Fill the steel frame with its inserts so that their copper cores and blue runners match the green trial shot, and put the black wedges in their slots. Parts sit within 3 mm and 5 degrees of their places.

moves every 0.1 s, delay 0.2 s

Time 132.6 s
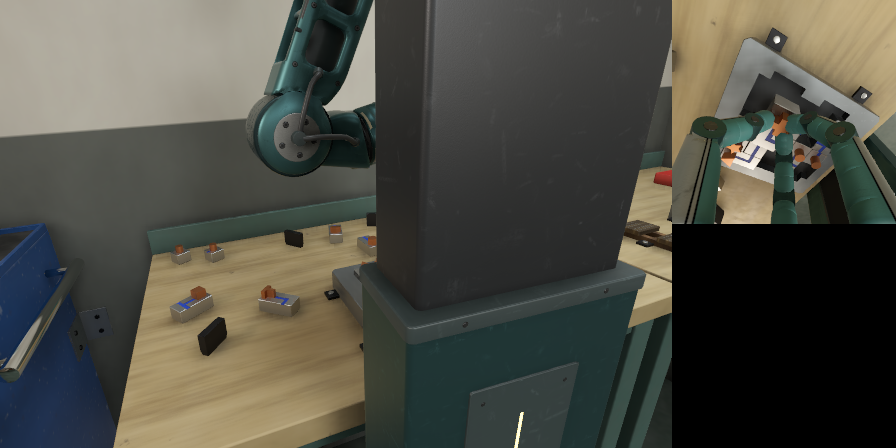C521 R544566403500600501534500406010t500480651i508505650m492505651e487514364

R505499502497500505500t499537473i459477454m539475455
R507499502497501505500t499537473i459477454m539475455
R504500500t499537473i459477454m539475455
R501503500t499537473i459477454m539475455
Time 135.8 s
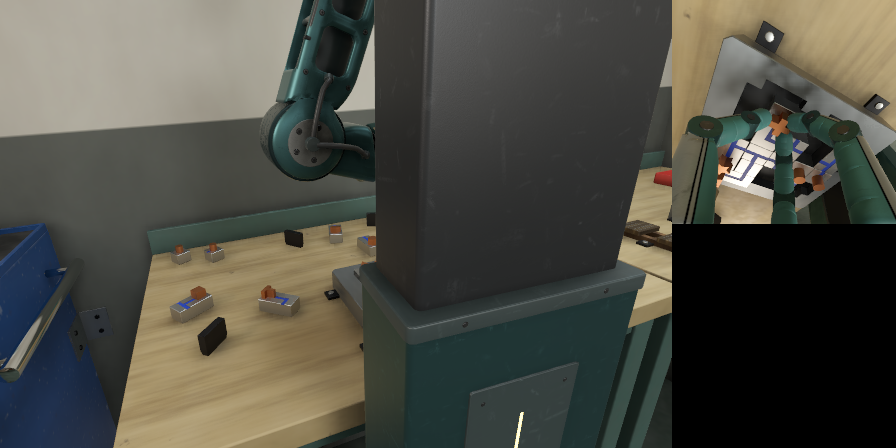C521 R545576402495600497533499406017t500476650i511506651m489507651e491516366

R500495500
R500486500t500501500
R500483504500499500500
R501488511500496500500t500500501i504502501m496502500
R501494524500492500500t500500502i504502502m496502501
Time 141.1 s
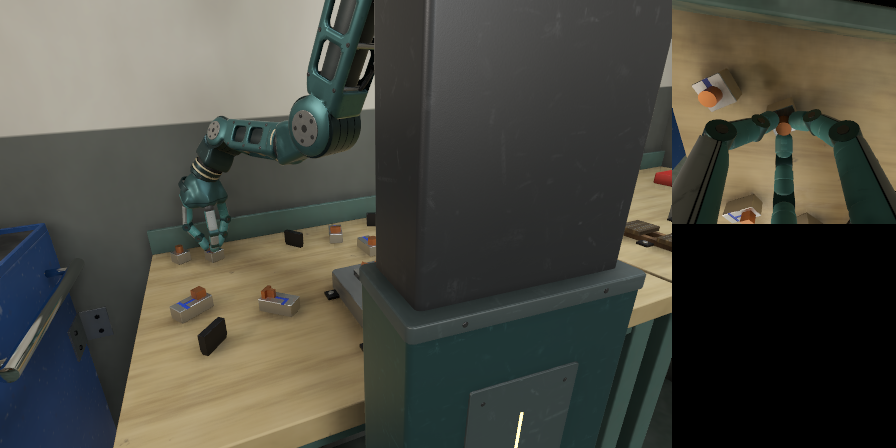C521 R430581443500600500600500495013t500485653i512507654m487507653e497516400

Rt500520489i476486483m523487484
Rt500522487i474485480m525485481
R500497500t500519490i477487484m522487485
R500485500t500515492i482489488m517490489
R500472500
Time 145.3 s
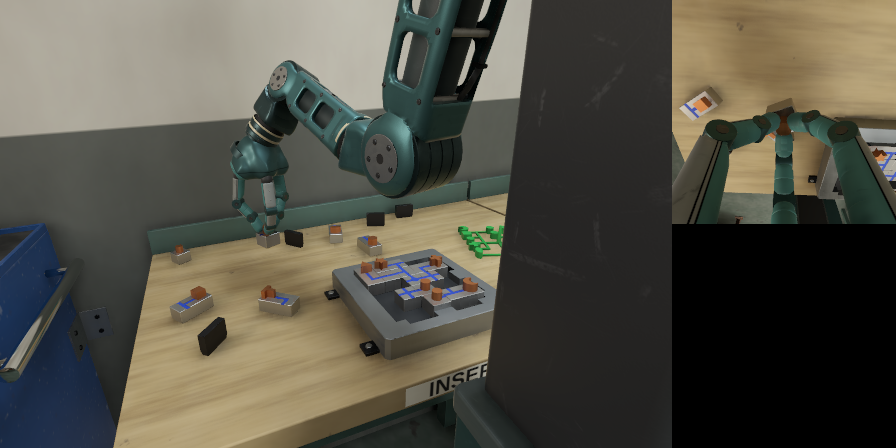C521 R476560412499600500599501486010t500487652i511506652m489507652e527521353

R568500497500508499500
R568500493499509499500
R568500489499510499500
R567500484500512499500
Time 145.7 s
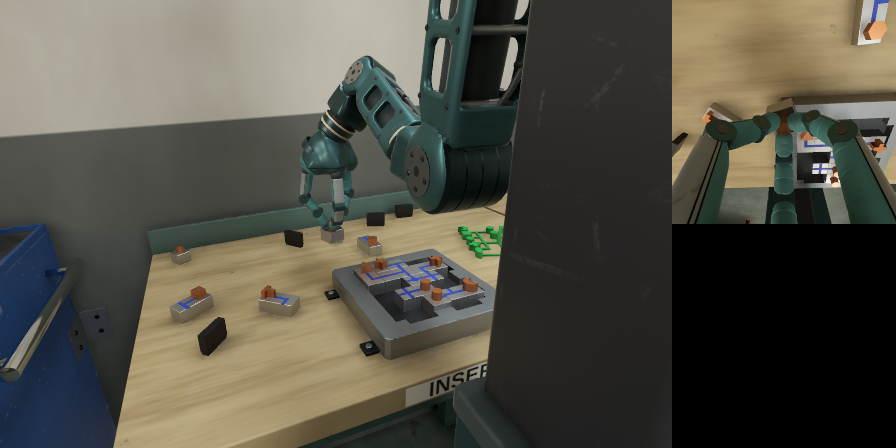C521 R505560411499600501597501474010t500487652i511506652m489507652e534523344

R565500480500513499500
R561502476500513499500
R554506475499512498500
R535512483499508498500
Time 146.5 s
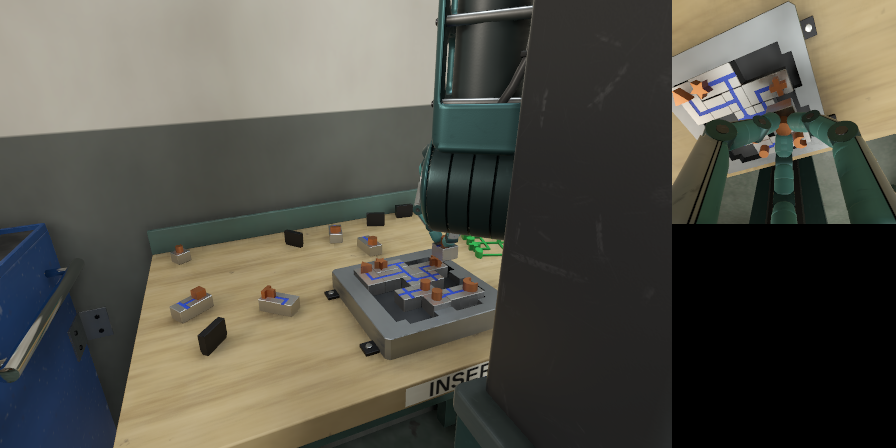C521 R547565396499600500586501448010t500487652i511506652m489507652e532523331

Ri475484481m524485483
R500500499i475484481
R503504498501501500500i475484481
R505507497i475484481m524485482
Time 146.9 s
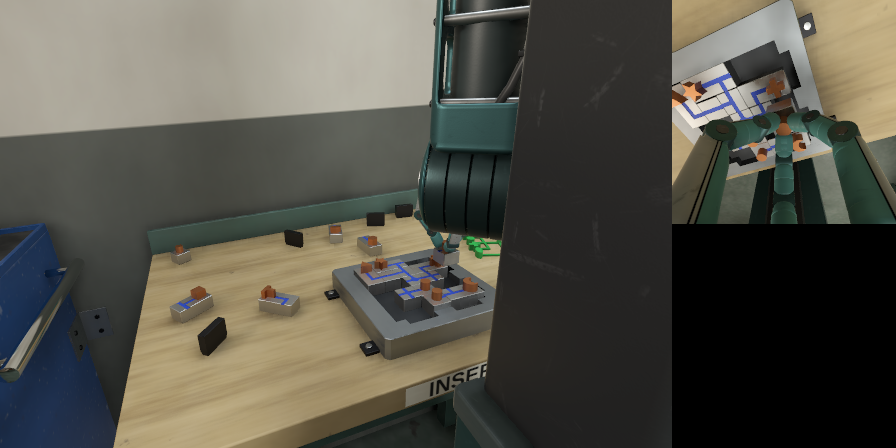C521 R547565396500600500586500449010t500487652i511506652m489507652e532523331

R504508498i475484481
R502508500i475484481
R500507500i475484481
R499505500i475484481m524485483
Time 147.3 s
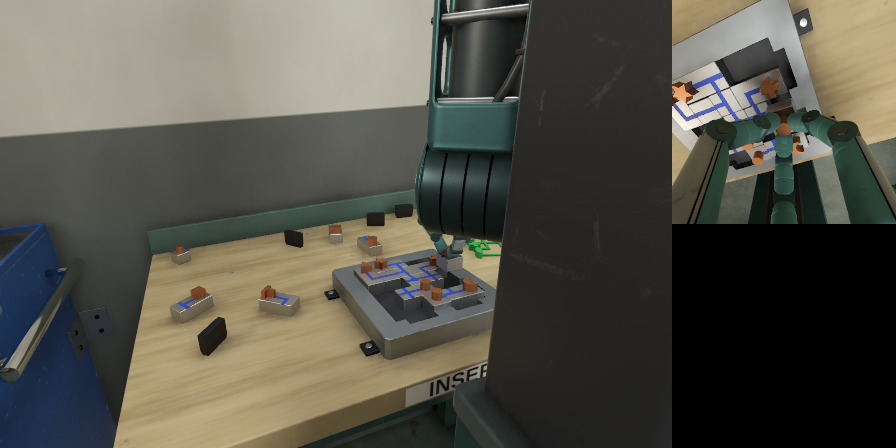C521 R548569396500600501585500448010t500487652i511506652m489507652e531523330

R498504500i475484481m524485483
R497504500i475484481m524485482
R498503500i475484481m524485482
R499503500i475484481m524485482
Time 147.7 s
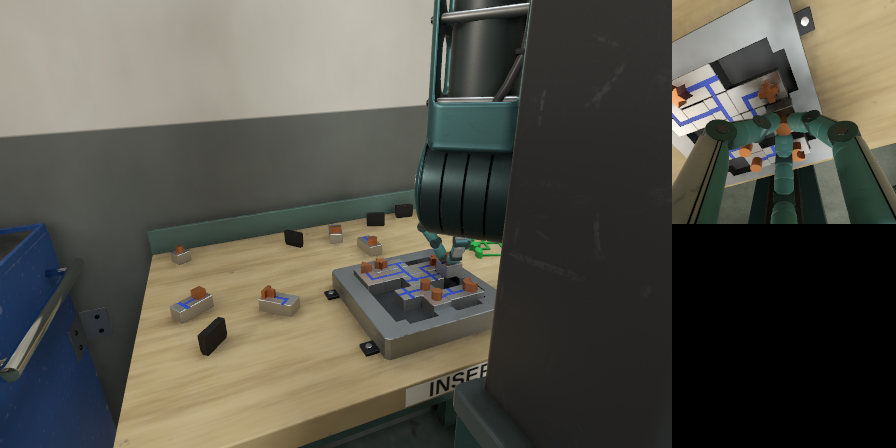C521 R548571396500600501585500448010t500487652i511506652m489507652e531523329

R500503500i475484481m524485483
R500503500i475484481m524485483
R500504501i475484481m524485482
R500506501i475484481m524485482
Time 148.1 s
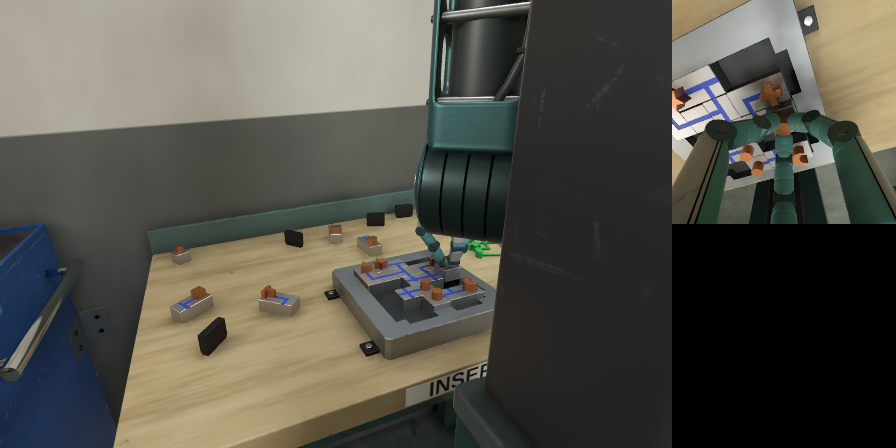C521 R547573396500600501585500448010t500487652i511506652m489507652e531523329

R500506500i475484481m524485482
R500505500i475484481m524485483
Ri476484481m524485483
Ri476484481m524485482
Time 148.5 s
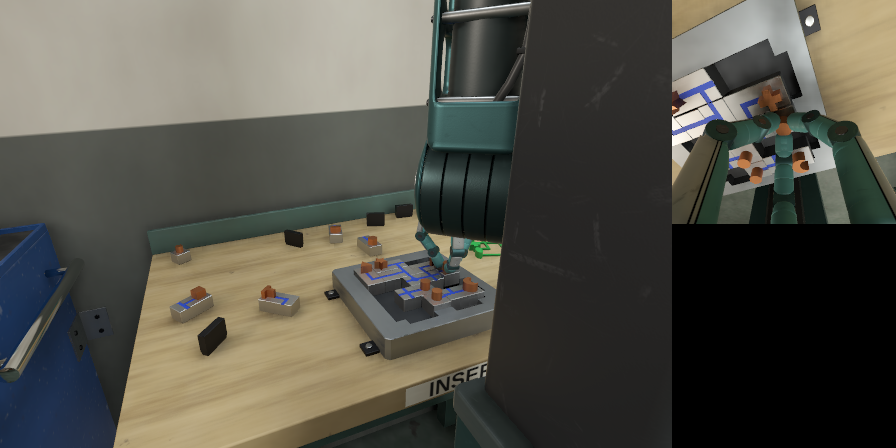C521 R547576396500600500585500448010t500487652i511506652m489507652e531523329

Ri476484481m524485482
Ri476484481m524485482
R500500500t500516492i481487487m518488488
Rt500506498i493495497m507496497
Rt500499500i501500500m499500500
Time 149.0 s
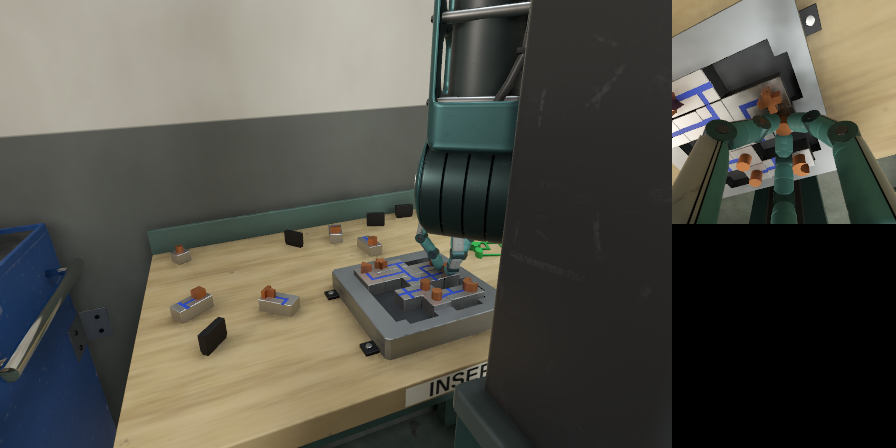C521 R547576396500600501585500448010t500487652i511506652m488507652e531523329

Rt500499500
Rt500498499i501501499m499501499
Ri501501499m499501499
hold
Rt500499500
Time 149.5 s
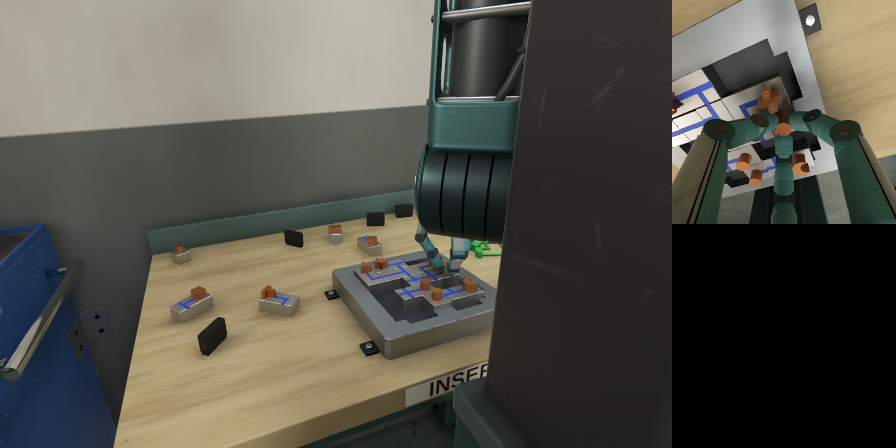C521 R547576396500600501585500448015t500484652i513508652m486508652e531523329

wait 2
R500496500i501501500
R500492500m500500501
R500485499i501501501m499500501
R502480497500499498500t500496501i504502501m496502501
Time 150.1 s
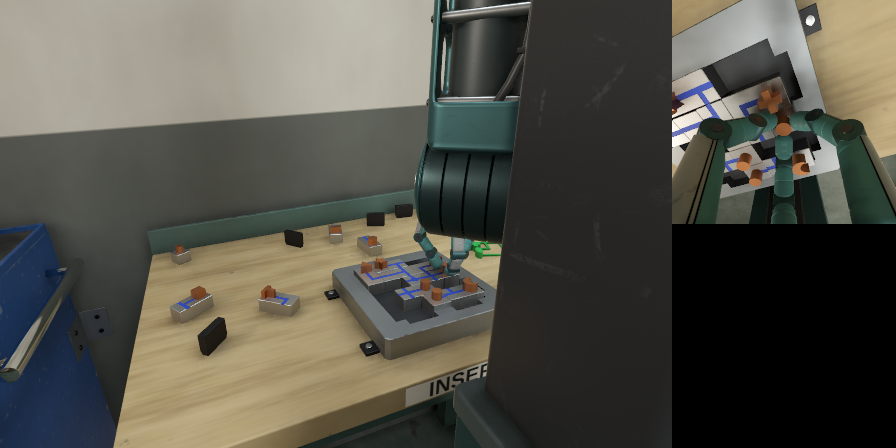C521 R547575396500600501585500448017t500483652i514508652m486508651e531523329

R507484487497494492500t500490500i508505500m492505500
R511492476493490487500t500486500i513507500m487507500
R511497474493490486500t500485500i514508500m486508500
R509499478494491487500
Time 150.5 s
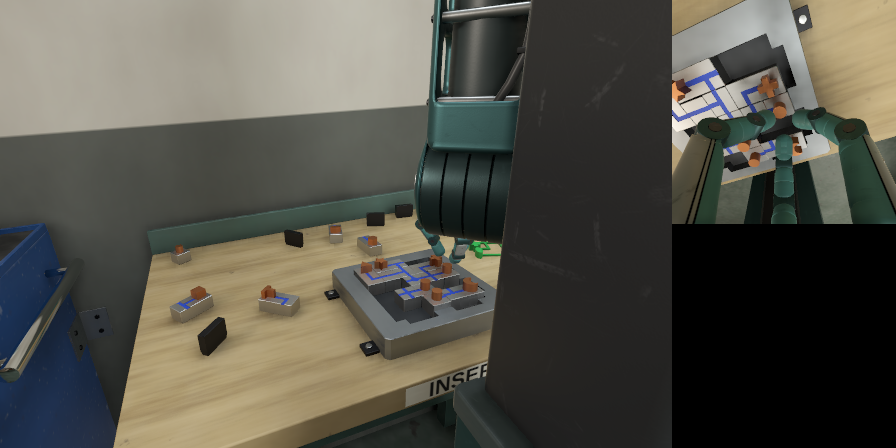C521 R550568392508600498588492453029t500477652i519511652m481511652e530523327

R506502485495494491500
R503504492497497495500t500498500
R501503497498499498500
R500501499
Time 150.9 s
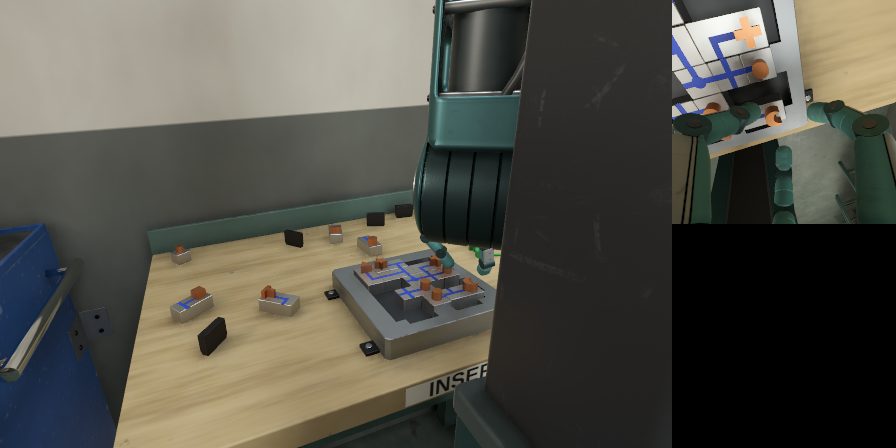C521 R553568383524597491590474465055t500464653i531518652m469518652e529522323

hold
hold
R500508500
R500515500500499501500
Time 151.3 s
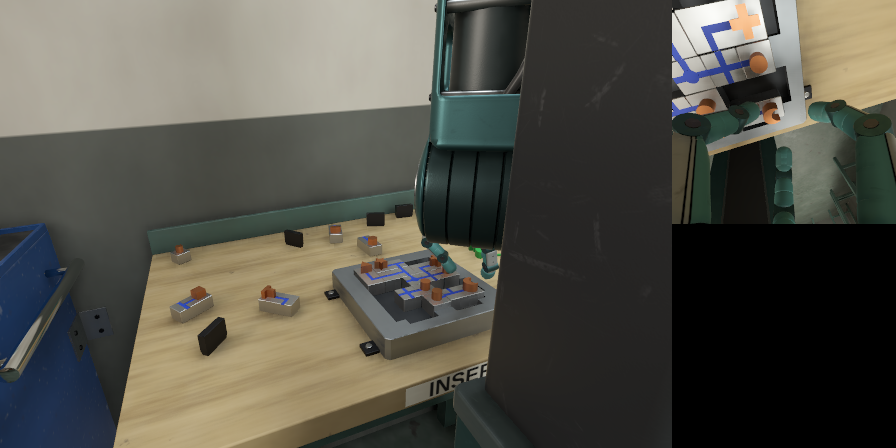C521 R553569383525596490590473465056t500464653i531518652m469518652e529522323

R500517499
R500514500
R500510500
R500506500
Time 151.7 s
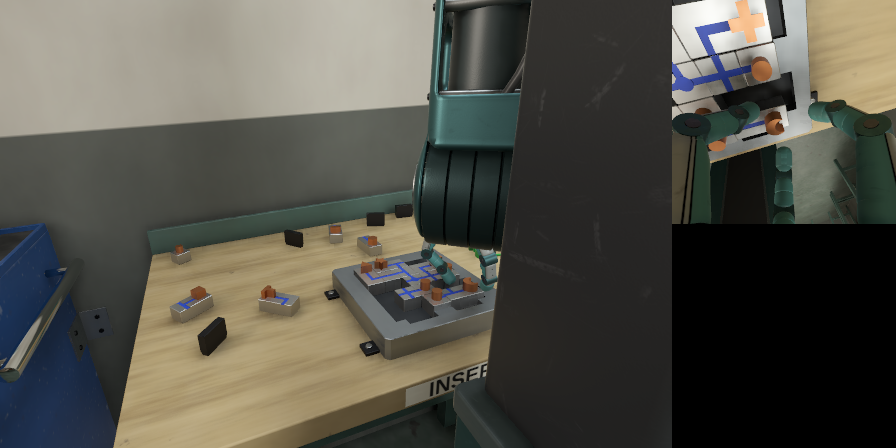C521 R554575383525596490590474466056t500464653i531518652m469518652e529522322

R500502499
R501500498
R501500498
R501500498
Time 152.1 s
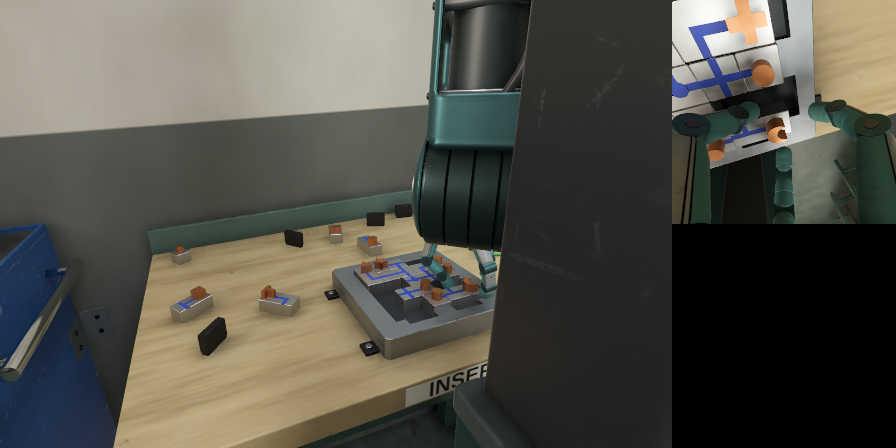C521 R554577382525596491590474466056t500464653i531518652m469518652e528522322

R501500498
hold
R500498500
R499495501
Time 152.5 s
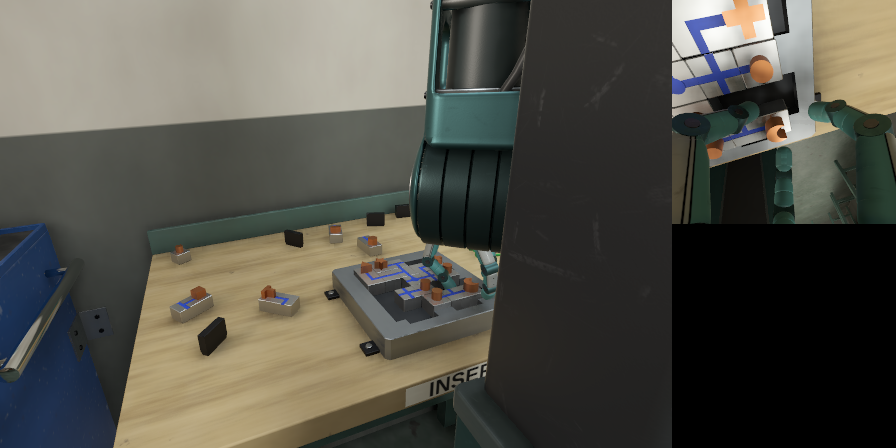C521 R554577382525596491590474466056t500463653i531518652m469518652e528521321

R499490502t500501500
R500486502
R500484501
R500486500
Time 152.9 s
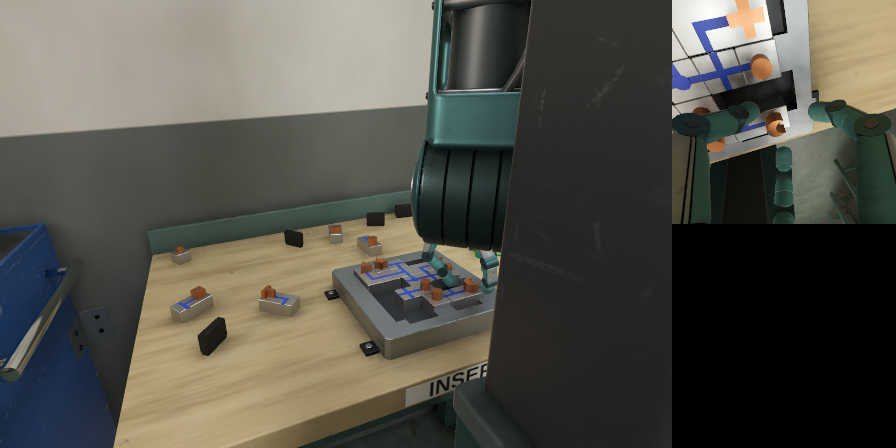C521 R554573382525596491590474466056t500464653i531518652m469518652e528522322

R500491500
hold
hold
hold
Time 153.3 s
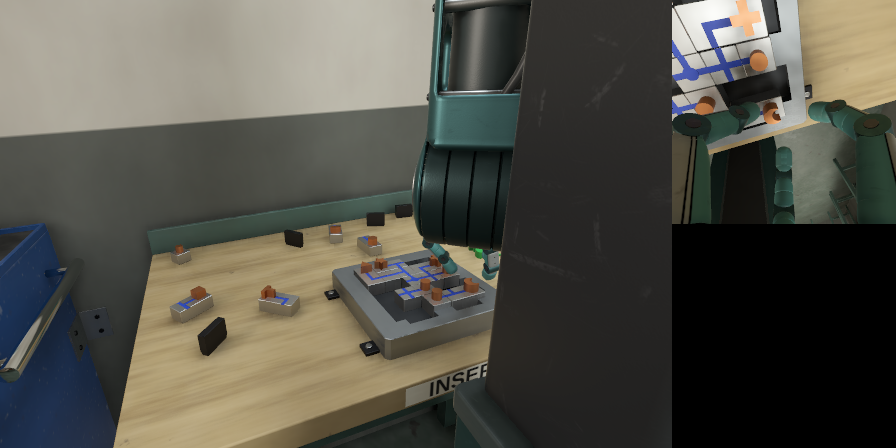C521 R554569382525596491590474466056t500464653i531518652m469518652e529522323

R502500508500498500500t500505500i496497500m504498500
R504499520501495500500
R507499537501491500500t500505500m504498500
R508499551501488500500t500504499i496497499m504497499
R508498560501486500500t500512496i485491494m515491494
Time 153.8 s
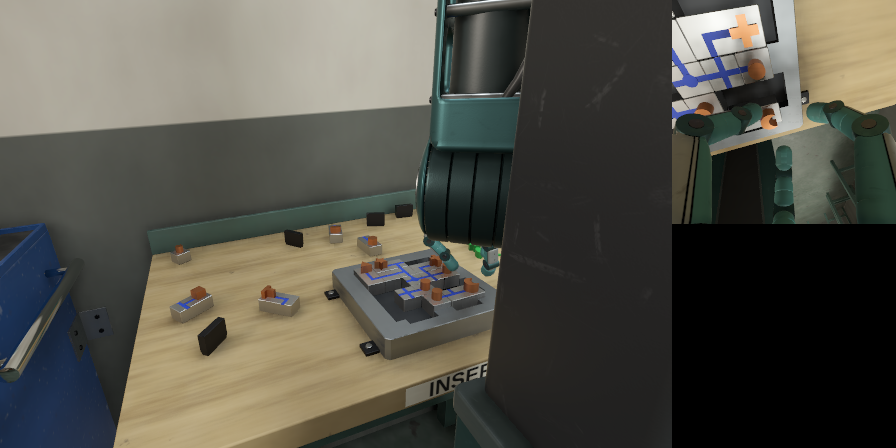C521 R555569388525597493592474471048t500468653i528516652m472516652e533523331

R506498564501484500500t500502499i497498499m503498499
R502498565500483501500t500497501i502501501m498501501
R497499564498481502500i507504503
R491499563496479502500
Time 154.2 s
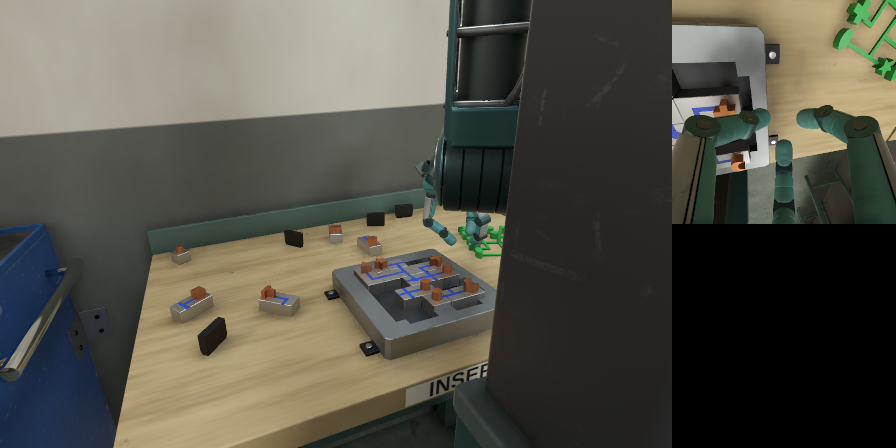C521 R559568415526596499596474492031t500475650i520511650m480512650e541521356

R486500560494477502500
R479501549493475503500
R472501537492474503500
R465500527492471503500
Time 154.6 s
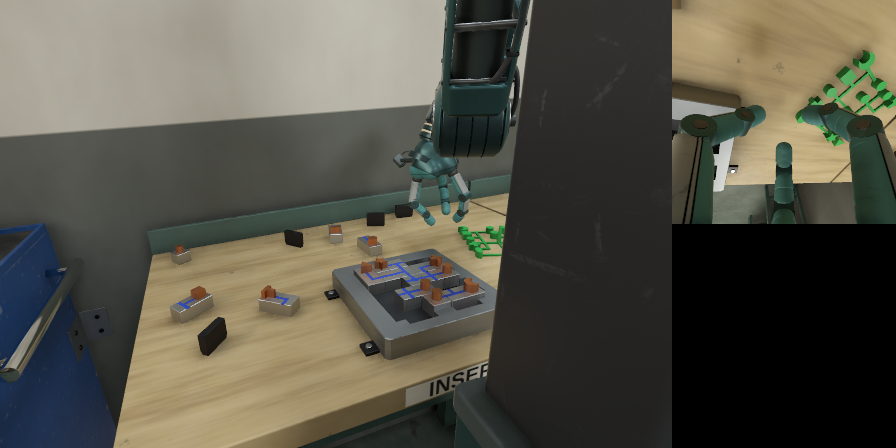C521 R555568442523597500594477525043t500470652i525515652m475515652e544508384

R457499522494467503500
R450499517498463503500
R445498514502460503500
R442497509504458503500
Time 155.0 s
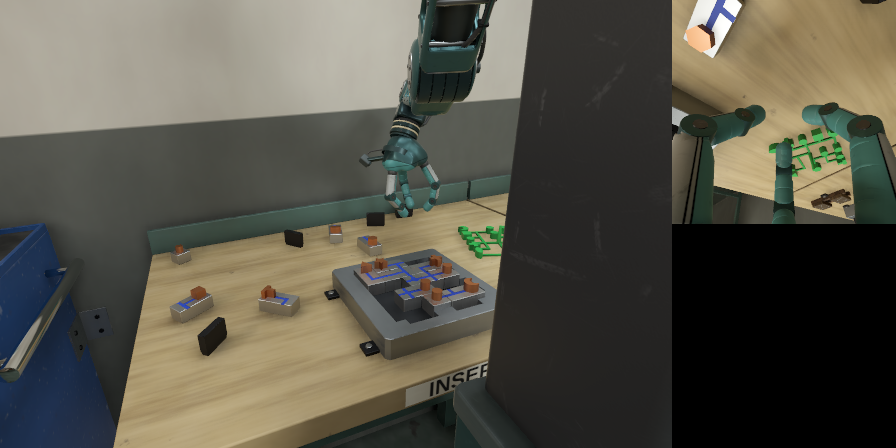C521 R538568454520598500573485567043t500470652i525515652m475515652e536493403

R441496504504458502500
R440497499504458501500
R440498495504457500500
R441498490503457499500
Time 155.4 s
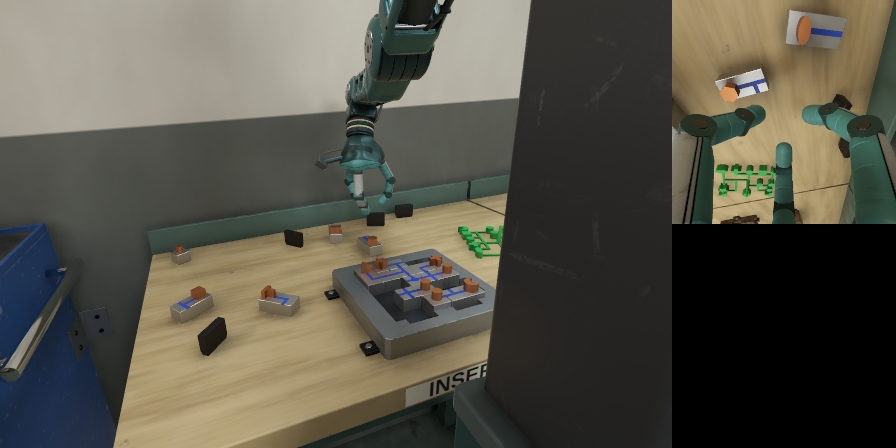C521 R513566458512598515520483596043t500470652i525515652m475515652e520489404

R442499484502458498500
R444500477499458497500
R448501470496458496500
R452501465495458495500
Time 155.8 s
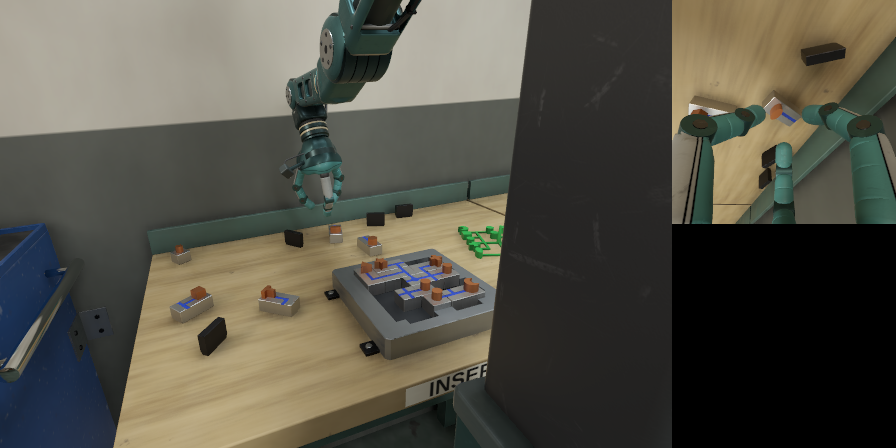C521 R486566454501597523457480588043t500470652i525515652m475515652e504490397

R457503460494459494500
R460504457493459494500
R465504454492459493500
R468504452492459493500
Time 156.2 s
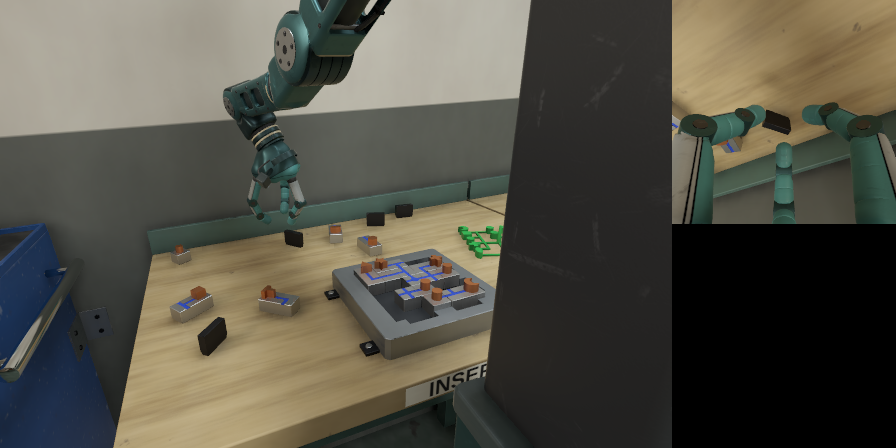C521 R465567438497599513412491546043t500470652i526515652m475515652e491490388

R468503452493459495500
R470502453494458497500
R472502451496458498500
R475501451498459500500
